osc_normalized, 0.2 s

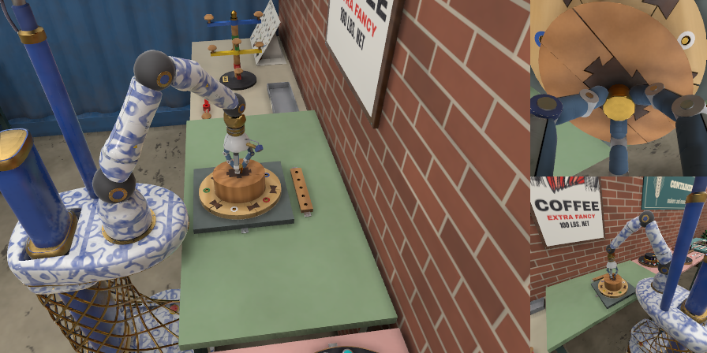R 410 225 151, 0 0 -100, -94 -35 0, 24, tips 0 -20 146, 18 10 146, -18 10 146. Base. Camera 380 -859 1068, 8 74 -67, 99 -13 -2

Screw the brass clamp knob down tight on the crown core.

[-0.004, -0.004, -0.003, 0.000, 0.000, -0.479, 0.87, 0.000, 0.000, 0.000, 0.000, 0.000, 0.000, 0.000, 0.000, 0.000, 0.000, 0.000, 0.000]
